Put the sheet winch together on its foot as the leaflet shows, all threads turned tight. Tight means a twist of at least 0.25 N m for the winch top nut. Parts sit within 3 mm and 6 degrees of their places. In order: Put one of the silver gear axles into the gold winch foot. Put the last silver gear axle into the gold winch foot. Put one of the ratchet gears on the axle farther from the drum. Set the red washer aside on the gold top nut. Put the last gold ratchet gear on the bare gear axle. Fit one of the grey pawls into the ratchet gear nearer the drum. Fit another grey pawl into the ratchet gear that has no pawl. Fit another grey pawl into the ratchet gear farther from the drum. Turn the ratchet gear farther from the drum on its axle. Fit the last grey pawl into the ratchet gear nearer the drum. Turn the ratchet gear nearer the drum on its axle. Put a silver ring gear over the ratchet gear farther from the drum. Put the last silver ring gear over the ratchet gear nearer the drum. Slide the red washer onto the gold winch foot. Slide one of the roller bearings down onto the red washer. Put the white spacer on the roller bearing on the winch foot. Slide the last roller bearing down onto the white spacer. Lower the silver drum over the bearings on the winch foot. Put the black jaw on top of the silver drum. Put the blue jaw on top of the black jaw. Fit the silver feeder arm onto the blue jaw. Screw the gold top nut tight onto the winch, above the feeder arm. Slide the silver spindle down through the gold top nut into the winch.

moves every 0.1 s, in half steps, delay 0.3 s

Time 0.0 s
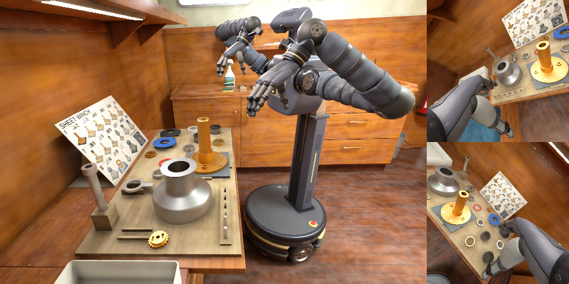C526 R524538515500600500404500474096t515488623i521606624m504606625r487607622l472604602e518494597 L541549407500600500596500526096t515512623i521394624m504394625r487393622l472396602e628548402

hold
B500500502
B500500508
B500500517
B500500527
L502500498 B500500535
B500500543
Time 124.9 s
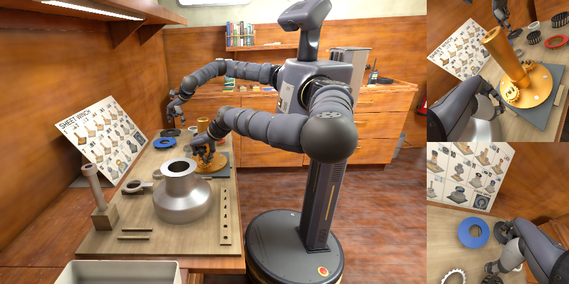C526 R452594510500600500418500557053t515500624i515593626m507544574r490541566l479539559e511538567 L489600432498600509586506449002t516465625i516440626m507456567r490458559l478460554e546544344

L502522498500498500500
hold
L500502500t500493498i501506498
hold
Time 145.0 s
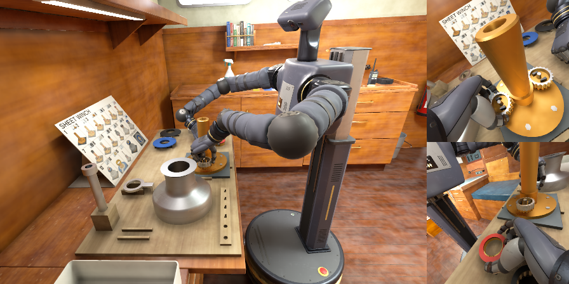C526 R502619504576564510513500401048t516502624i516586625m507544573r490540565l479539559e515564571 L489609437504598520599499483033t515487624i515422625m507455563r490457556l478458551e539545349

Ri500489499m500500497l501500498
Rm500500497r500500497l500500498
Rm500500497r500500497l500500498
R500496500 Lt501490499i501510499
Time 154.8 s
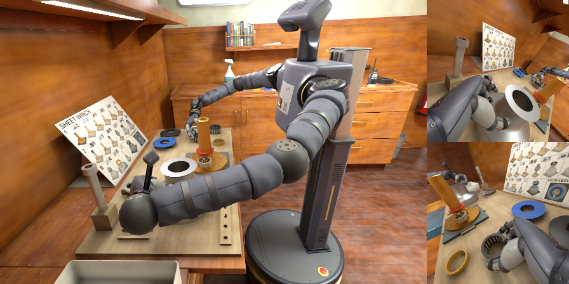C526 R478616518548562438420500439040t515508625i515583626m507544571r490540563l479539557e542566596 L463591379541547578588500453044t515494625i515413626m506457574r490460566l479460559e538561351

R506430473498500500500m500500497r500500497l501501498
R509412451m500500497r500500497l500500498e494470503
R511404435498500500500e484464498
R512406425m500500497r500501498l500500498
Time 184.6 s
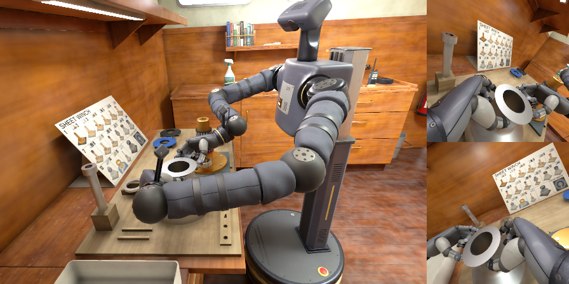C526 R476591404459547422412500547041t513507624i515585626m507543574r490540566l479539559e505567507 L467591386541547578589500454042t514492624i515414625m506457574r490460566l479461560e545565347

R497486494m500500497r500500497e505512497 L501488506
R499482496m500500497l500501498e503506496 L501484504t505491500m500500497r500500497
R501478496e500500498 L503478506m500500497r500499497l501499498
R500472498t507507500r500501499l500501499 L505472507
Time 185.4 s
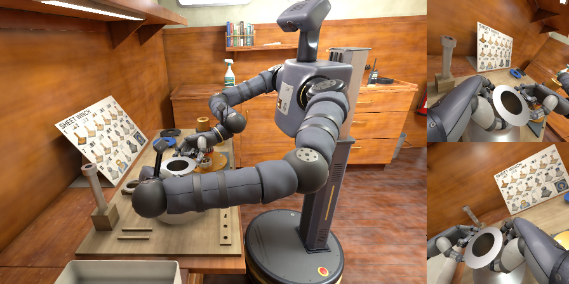C526 R475587403459548423412500547041t510508624i514584625m507543568r490541561l478540555e506570507 L467587386541547578589499454042t510492624i513413625m506457568r490459561l479460555e546563346

R500488498t509507501
Rm500500499r500500499 Lt509485500m500499498r499499498l500499498
Ri501494500
hold
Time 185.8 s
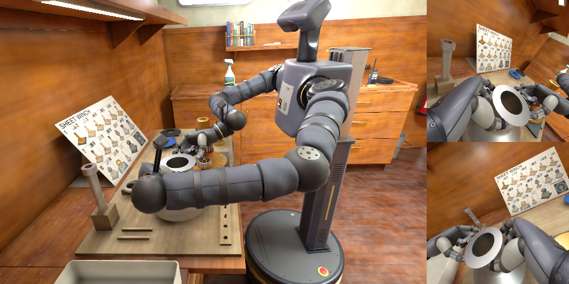C526 R475586403459548423412500547041t511508624i514584625m507544567r490541560l479540554e506570507 L467585386541547578589499454042t510492624i513414625m506456565r490458558l478459553e546563346

R502486498m500500501 L505486509m500500498r500499499
R502474498 L505474507
R502456500 L505456507
R502438500e492466499 L505438509t510486499i502515499
R502424502 L507422511
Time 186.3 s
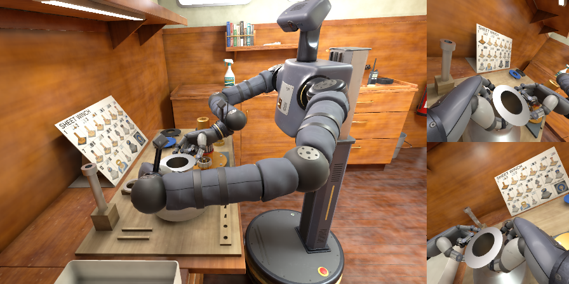C526 R475585403459548423412500547041t511508624i513584625m507544567r490541560l479540554e506569506 L467585386541547578589499453042t510492624i513413625m506455563r490457556l478458551e546562346

R503408505498498502500e488440500 L506408513502498502500
R503396506e485416506 L508396515
R505388511497498504500e487390508 L510390517
R506388513498498502500 L511388520500498500500
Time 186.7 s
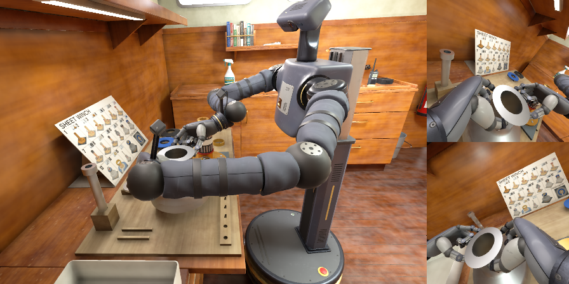C526 R476574403459548422411500547041t511508624i513584625m507544568r490541560l479540554e504561507 L467574386541547578589499454042t511492624i512413625m506455562r490457556l478458551e547558345

R506390517498496502500e499386522 L513390524500496500500t510487500i503513500
R505392521498496502500e508366529 L515390526502494502500
R507390525498496502500e512392532 L516390530502494502500t510488500i503512500
R510394530498494502500e509434534 L517392535502494500500i502513500
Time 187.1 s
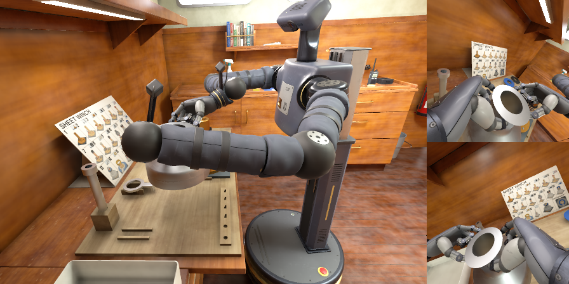C526 R476554405461548421410501544041t511508624i513584625m507544568r490541560l479540554e502540510 L468553388540547579589499455042t511492624i512414625m506455562r490457556l478458551e547550344

R509394536498492502500e507452537 L519392541502492500500t510486500i503514500
R509398540498492502500e508456542 L522398545502490500500i502515500
R512402548498490502500 L525402552502488500500t510485500
R515408555498486502500 L530406561502486502500
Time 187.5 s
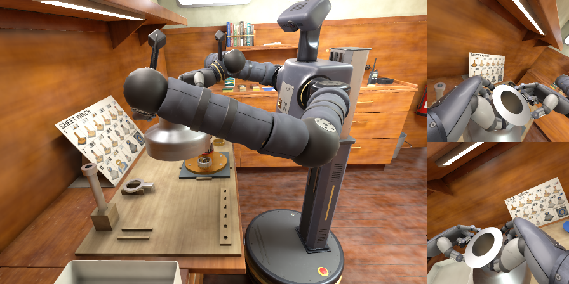C526 R477533411465548420408500540041t511508625i513584625m507544568r490541560l479540554e504524518 L470533393536547581591500460043t512492624i513414625m506455562r490457556l478458551e547544344

R517418567498484502500 L535416571502484502500e517468494
R520430577498482502500 L537430582502482500500
R520446588498480502500e511498594 L542448593502478500500
R522462592498478502500 L545462597502476500500
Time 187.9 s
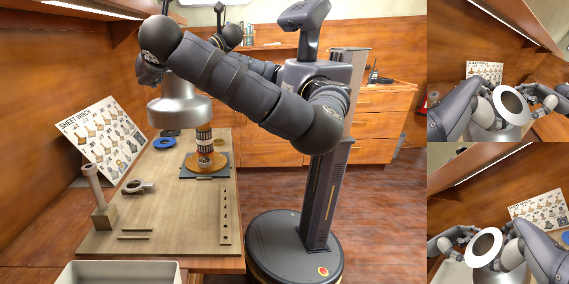C526 R479516421472548417405501532041t511508625i513584625m507544568r490541560l479540554e505519530 L473515403528547584595500468042t512492624i512413625m506455562r490457556l478458551e549538343

R523478594498476502500 L547476599502476500500
R523490594498476502500 L547488599502476500500
R522506590498478502500 L545504597502476502500
R521524582498480502500 L540524590502478502500
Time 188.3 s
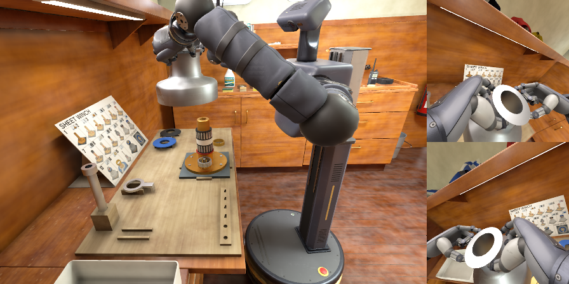C526 R483507440485548413401501517041t511508625i513584625m507544568r490541560l479540554e508522551 L480507421515547587599500483042t512492624i512414625m506455562r490457556l478458551e553534341

R518552559500484502500e530556577 L533550569502484500500e510492497
R513574536500490502500 L524572546502490500500
R510588517500494500500 L515584526
R507592505 L510588516502496500500
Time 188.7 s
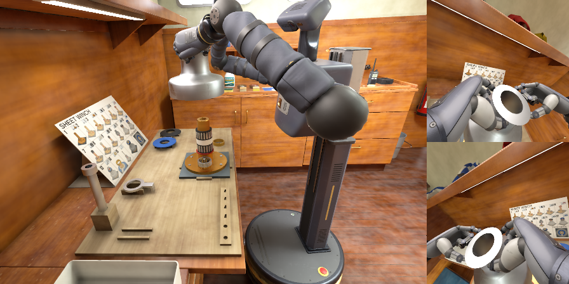C526 R487512458499547412400500501041t511508624i513584625m507544568r490541560l479540554e514534570 L487512439501547588600500499042t512492624i512413625m506455562r490457556l478458551e555531341

R506592503498498502500 L509590511
R506590503 L508588513
R506578501e516544516 L507578511e511520493
R506566499 L505566509
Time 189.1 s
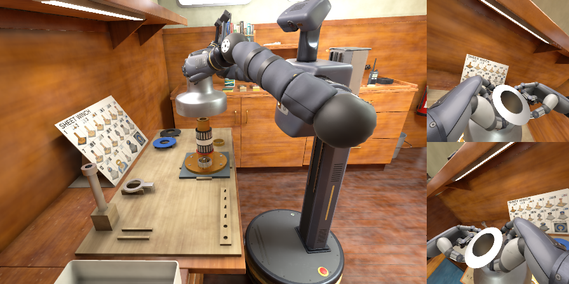C526 R488532462503548412400501497041t511508624i513584625m507544568r490541560l479540554e518547578 L489532443497547588600500503042t512492624i512413625m506455562r490457556l478458551e559538338

R507552495 L505552505
R507542495 L505542505
R505530497 L505528507
R506522497 L505520507
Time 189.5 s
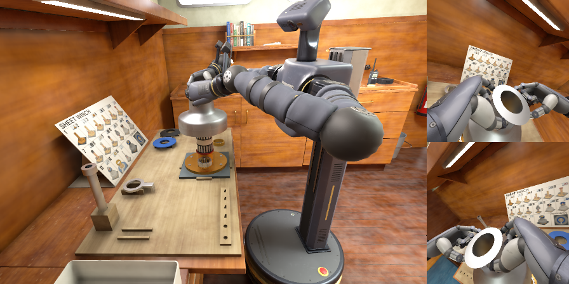C526 R488547463503547412400500496041t511507624i513584625m507544568r490541560l479540554e521555581 L489547444497547588600500504042t512491624i512413625m506455562r490457556l478458551e561541337

R506508497 L505506507
hold
Rt509509500i502493500m500500499
hold
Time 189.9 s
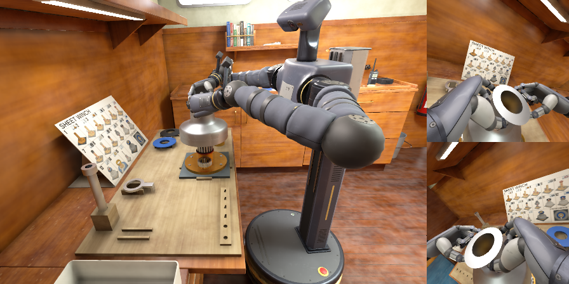C526 R488557463503547412400500496041t511507624i513584625m507544568r490541560l479540554e523561582 L490556444497547588600500504042t512491624i512413625m506455562r490457556l478458551e562544337

Rm500500498r500501499l500501499
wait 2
R505498495 L505500505502500502500
R505506495500500502500 L505508505504500503500
R507516493 L505518505504500503500
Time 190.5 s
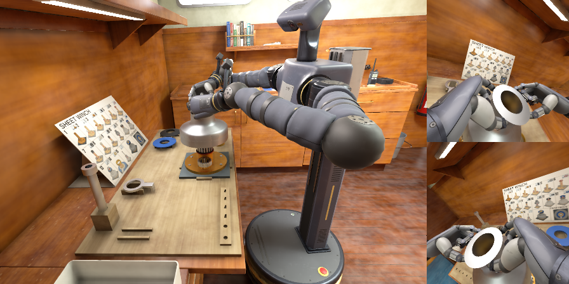C526 R488557463503547412400500496041t511508624i513584625m507544566r490542559l478541553e523561582 L490556444497547588600499504042t512491624i512413625m506455562r490457556l478458551e562544337

R507522493501500504500 L506524503504500503500
R507534493 L505536505
R505544495e508524501 L503542506
R505548497m500500499r500500499l500500499 L503548506
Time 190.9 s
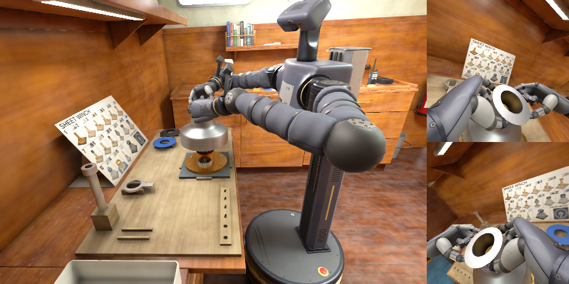C526 R489562463503549413400500496041t511508624i513584625m507544566r490542559l478541553e523563582 L490562444496546589600501504042t512491624i512413625m506455562r490457556l478458551e563547336

R505548497 L503548506
R507548495t510510500i502492500 L505548507
R507546495m500501499r500501498 L505546507
R507536495 L505536507
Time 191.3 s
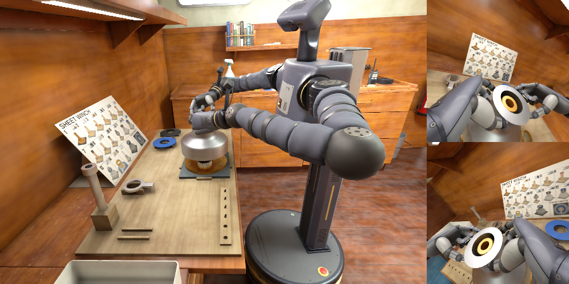C526 R489573463503549413400499496041t512508624i513584625m507544565r490542558l478541553e526569583 L490573444496546589600501504042t512491624i512413625m506455562r490457556l478458551e563551336

R505524495m500501498l500501499 L503526506
R505512495 L503512506
R505502495t509509500i502494500 L503502506
R503502494t507507500i502495500m500499501l501500500 L501502506
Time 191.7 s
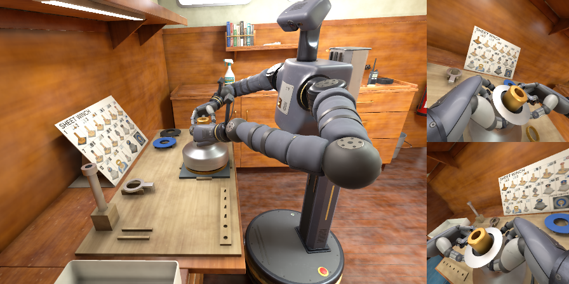C526 R489583463503549413400499496042t512508624i513584625m507545564r490543557l478541552e529575583 L490583444496546589600501504042t512492624i512413625m506455562r490457556l478458551e563555337

Rt506506500r500500501l501499501 Lt506487499
Ri501494500m500499502
hold
hold
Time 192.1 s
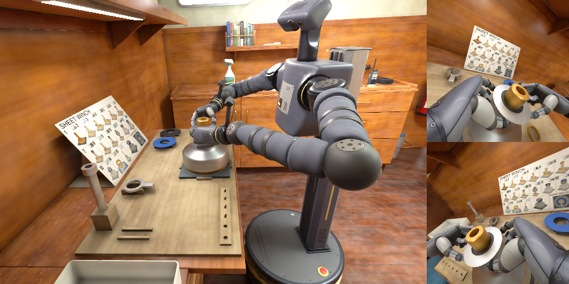C526 R489583463503549413400498496041t514508624i514584625m507544564r490543557l479541552e530576583 L490583443496546589600502504042t514491624i513413625m506455562r490457556l478458551e563556337

R503498496t502503500i500497500 L501500504t503493500i501508500
R502498498t500501500i501500500m500500499 L502500500t500500501i500500501
R502498502t500498500i500502500 L503500496t500502500i500498500
R503498508t500497500i500503500 L501500492t500503500i500497500
R502498516t501496500i500504500 L502500486t500504500i500497500
R501500522t500492500i500508500m500500503r500499502l500500502 L501500478t500509500i500493500m500501503r500501502l500501501
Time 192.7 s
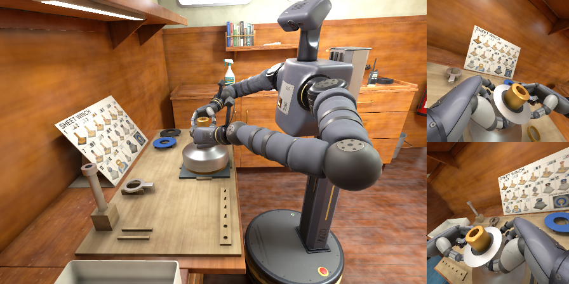C526 R489583463503549413400498496042t514507624i514585625m507544564r490543557l479541552e530576584 L490583443496545589600501504043t514492625i513412626m506455562r490457556l478458551e564556337

R500498530t501492500i501509500m500500506r500498503l500499504e520478529 L502498468t501509500i501494500m500501507r500502506l500501504e523472491
R499496538i501507500m500499507r500499503e526470534 L501494462m500502507r500501504l500501503
R500488544m499500506r500497504l500500503 L502488456m500501507r500503504l501501505
R500482546m499500504l500500502 L502484454i501499500m500500505r500502504l500500503
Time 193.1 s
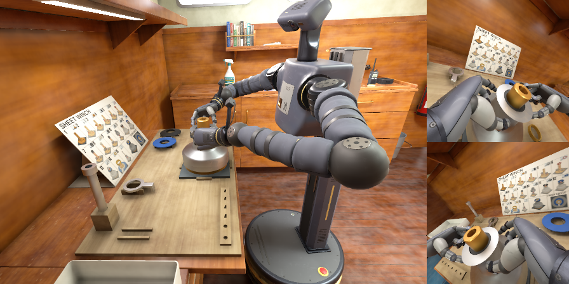C526 R489583467503548413400499496051t514501624i514592625m507544565r490542558l478541553e533573588 L490583440496545589600501504053t514499625i513406626m506456564r490457557l478459552e567552335

R498478546m500500503r500499503 L502478454m500499504r500501505
R498470546r500500502l500500501 L502472454l500500502
R499472538l500500501 L501472462
R501484520r500500502 L500482482
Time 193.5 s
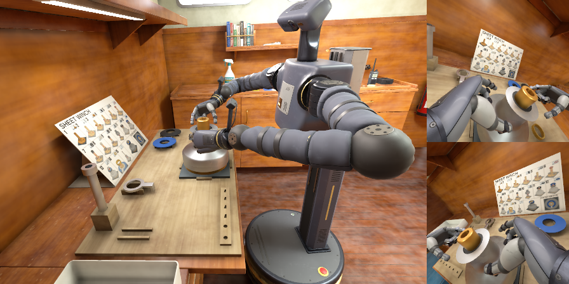C526 R489581475502548413400498496058t515497624i515597625m506544572r490539563l478540557e539568594 L491581431496545589600501504058t515503624i514404626m506457572r490460563l478460557e573547334

Rr500501502l501499502
R498500500 L500500502l501501501
hold
Rt500499500i500502499
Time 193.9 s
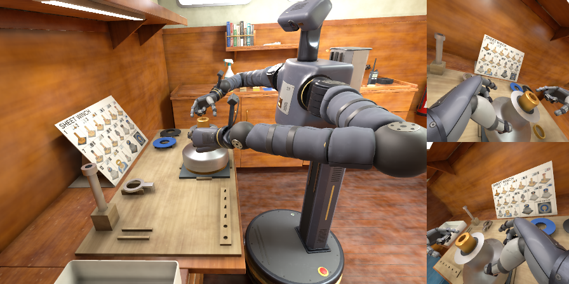C526 R489576483502548413400498496058t515497624i515597625m507543574r490539565l478540558e545561599 L491576424496545589600501504058t515503624i515403626m506456574r490460566l478460558e580547333

Rt500492499i501510497m499503510r499500503
Rt500481494i503522490m498524533r498507526l501499512
Rt500473487i505523488m497561539r496539547l497516538
Rt500476485i505520487m499575524r497576539l492557541
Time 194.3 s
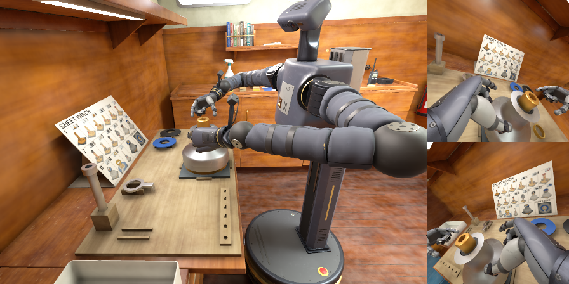C526 R489576483503548413400498496059t515497624i515598625m506543574r490540566l479539560e545561599 L491576424496545589600501504058t515503624i515403626m506456574r490460566l479461559e580547333

Rt500485488i503514490m500564501r499577514l488584512
Rl492567489
Rt500497497m500513495r501518493l498533478
Rm500504498r500511494
